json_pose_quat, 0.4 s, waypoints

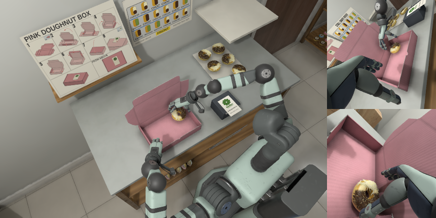R 525 9 877, 6 8 -100, 63 77 10, 81, tips 14 -15 101, 17 88 105, 3 92 104, -10 93 101. L 390 257 963, 13 -13 -98, -70 69 -18, 79, tips 13 7 104, 18 -84 106, 3 -85 106, -11 -86 102. Base. Camera 57 428 1987, 42 -28 -86, -65 -76 -7
{"right": {"position": [0.525, 0.009, 0.877], "rotation": [0.018, 0.337, 0.940, 0.046], "gripper": 0.081, "thumb": [0.014, -0.015, 0.101], "index": [0.017, 0.088, 0.105], "middle": [0.003, 0.092, 0.104], "ring": [-0.010, 0.093, 0.101]}, "left": {"position": [0.390, 0.257, 0.963], "rotation": [0.037, -0.382, 0.920, -0.085], "gripper": 0.079, "thumb": [0.013, 0.007, 0.104], "index": [0.018, -0.084, 0.106], "middle": [0.003, -0.085, 0.106], "ring": [-0.011, -0.086, 0.102]}, "base": [0.000, 0.000, 0.000]}

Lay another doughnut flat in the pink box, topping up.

{"right": {"position": [0.485, -0.047, 0.916], "rotation": [0.020, 0.380, 0.924, 0.045], "thumb": [0.013, -0.014, 0.101], "index": [0.018, 0.091, 0.103]}, "left": {"position": [0.391, 0.257, 0.963], "rotation": [0.037, -0.381, 0.920, -0.083], "gripper": 0.078, "thumb": [0.013, 0.006, 0.105], "index": [0.018, -0.086, 0.105], "middle": [0.003, -0.084, 0.106]}}
